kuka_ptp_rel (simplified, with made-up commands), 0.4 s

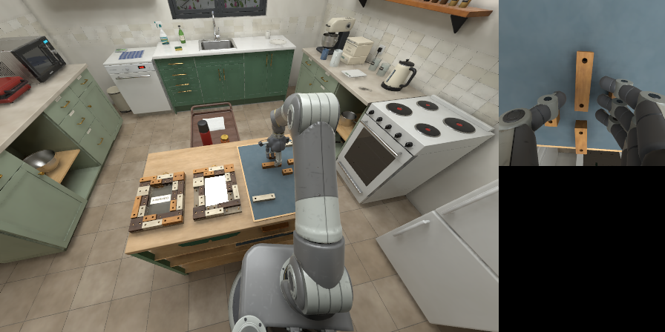R joints -5 46 -2 85 -16 60 -25, 672 39 74, -5 -2 -100, 97 22 -5, 49, tips 0 -37 176, 30 36 178, 0 35 178, -30 35 178. Torso joints 832. Base. Camera 16 160 815, 63 3 -78, 4 -100 0

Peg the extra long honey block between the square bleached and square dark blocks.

PTP_REL {A1 0.74, A2 2.81, A3 0.54, A4 0.44, A5 2.06, A6 -4.53, A7 1.42}
GRIP(35.9)
SET_thumb({thumb_x 0.0, thumb_y 7.9, thumb_z 0.1})
SET_index({index_x 0.0, index_y -8.2, index_z 0.1})
SET_middle({middle_x 0.0, middle_y -7.9, middle_z 0.1})
SET_ring({ring_x 0.0, ring_y -8.2, ring_z 0.0})
